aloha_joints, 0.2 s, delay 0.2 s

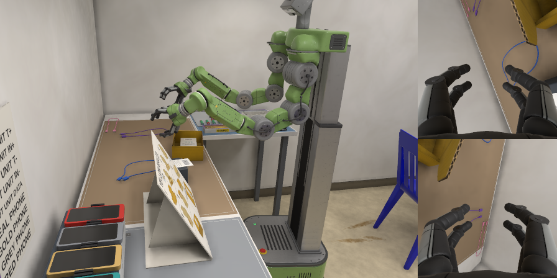R joints 15 0 59 62 65 -94 -11, 690 -208 1013, 70 42 -57, 49 30 82, 62, tips 19 -39 147, 18 39 147, -18 39 147, -18 -39 147. L joints 14 1 54 68 65 -96 -8, 686 204 1012, 71 -41 -58, -50 30 -82, 62, tips 19 39 147, 18 -39 147, -18 -39 147, -18 39 147. Torso joints 668. Base. Camera 534 1557 1464, -5 -93 -35, -100 4 3
[0.252, 0.024, 0.951, 1.183, 1.131, -1.682, -0.135, 0.49, 0.019, 0.039, 0.147, 0.018, -0.039, 0.147, -0.018, -0.039, 0.147, -0.018, 0.039, 0.147, 0.264, 0.002, 1.037, 1.081, 1.138, -1.648, -0.191, 0.49, 0.019, -0.039, 0.147, 0.018, 0.039, 0.147, -0.018, 0.039, 0.147, -0.018, -0.039, 0.147, 0.668, 0.000, 0.000, 0.000]

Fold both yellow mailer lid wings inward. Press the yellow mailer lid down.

[0.249, 0.023, 0.950, 1.184, 1.121, -1.675, -0.131, 0.49, 0.019, 0.039, 0.147, 0.018, -0.038, 0.147, -0.018, -0.038, 0.147, -0.018, 0.038, 0.147, 0.263, -0.003, 1.036, 1.085, 1.134, -1.643, -0.192, 0.49, 0.019, -0.039, 0.147, 0.018, 0.039, 0.147, -0.018, 0.039, 0.147, -0.018, -0.038, 0.147, 0.668, 0.000, 0.000, 0.000]
